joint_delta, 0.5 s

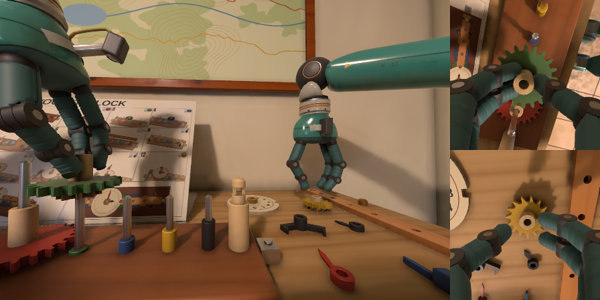R joints 90 60 -59 89 -87 101 -40, 514 -223 58, 1 0 -100, -1 -100 0, 27, tips 0 -22 146, 12 21 147, -12 22 147. L joints 89 74 -49 124 108 -87 85, 374 145 114, 9 -27 -96, -98 -19 -4, 10, tips 0 15 145, 12 -11 146, -12 -12 146. Torso joints 474. Base. Camera 197 -6 123, 100 -6 2, -6 -100 0

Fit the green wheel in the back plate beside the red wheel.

R500500500500500500500499t500500500i500500500m500500500 L479501493513479517500490t500493497i500505498m500505498
